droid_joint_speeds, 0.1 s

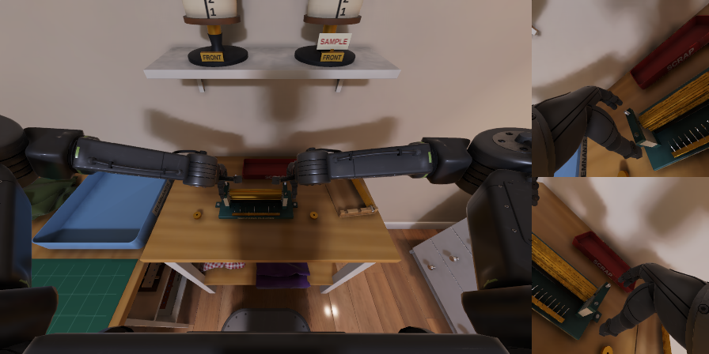R joints 94 38 -107 121 46 -73 92, 491 -85 136, 0 1 -100, 100 3 0, 74, tips 12 -4 104, 20 82 105, 5 83 106, -8 33 55, -18 33 50. L joints 104 42 -123 121 46 -67 100, 499 144 122, 0 1 -100, -99 -10 0, 74, tips 13 4 105, 20 -82 106, 6 -83 105, -8 -33 55, -18 -33 50. Torso joints 719. Base. Head 0 49. Camera 132 0 587, 66 0 -75, 0 -100 0

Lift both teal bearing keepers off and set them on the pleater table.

[0.09, -0.29, -0.37, -0.20, -0.05, 0.09, 0.47, 0.09, 0.000, 0.000, 0.000, 0.000, 0.000, 0.000, 0.000, 0.000, 0.000, 0.000, 0.000, 0.000, 0.000, 0.000, 0.000, -0.07, -0.01, -0.03, -0.04, -0.08, 0.08, 0.01, 0.08, 0.000, 0.000, 0.000, 0.000, 0.000, 0.000, 0.000, 0.000, 0.000, 0.000, 0.000, 0.000, 0.000, 0.000, 0.000, -0.005, 0.000, 0.000, 0.00, 0.00, 0.00]
